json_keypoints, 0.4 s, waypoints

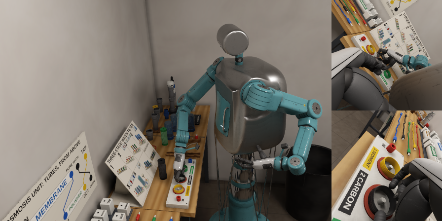R 382 76 35, 0 0 -100, 52 86 0, 30, tips 16 16 107, 16 78 108, 6 44 74. L 63 202 218, 24 -97 3, -91 -22 34, 96, tips 15 12 123, 21 -106 124, 4 -106 125. Base. Camera 556 1287 1017, -10 -90 -42, -98 15 -9
{"right": {"points": [381.5, 75.6, 154.9, 368.8, 54.5, 34.8, 394.4, 97.1, 34.9], "thumb": [15.6, 15.9, 107.0], "index": [15.9, 77.7, 108.0], "middle": [6.0, 43.6, 74.1]}, "left": {"points": [33.5, 318.8, 214.6, 9.7, 189.8, 238.0, 115.7, 215.2, 198.2], "thumb": [15.2, 12.0, 123.1], "index": [21.2, -105.7, 124.2], "middle": [4.1, -106.2, 125.3]}, "base": [0.0, 0.0, 0.000]}

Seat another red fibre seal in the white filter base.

{"right": {"points": [381.1, 75.0, 141.0, 368.4, 54.0, 20.9, 394.0, 96.5, 21.0], "thumb": [16.1, 15.9, 107.0], "index": [15.9, 77.5, 107.9], "middle": [6.6, 43.3, 74.3]}, "left": {"points": [33.5, 318.9, 214.4, 9.8, 189.9, 237.9, 115.8, 215.3, 198.1], "thumb": [15.1, 11.9, 123.1]}, "base": [-0.1, 0.0, 0.000]}
